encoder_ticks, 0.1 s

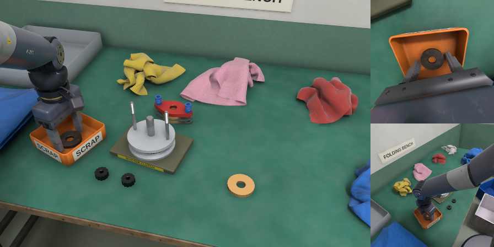R joints -15 43 80 -1 56 -67, 537 123 19, 0 -1 -100, -99 13 0, 68. Torso joints 413. Camera 37 -313 559, 74 21 -64, 27 -96 0
1882,2542,2960,2042,2689,1281,68,413

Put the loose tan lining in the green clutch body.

1883,2538,2957,2042,2697,1280,68,413
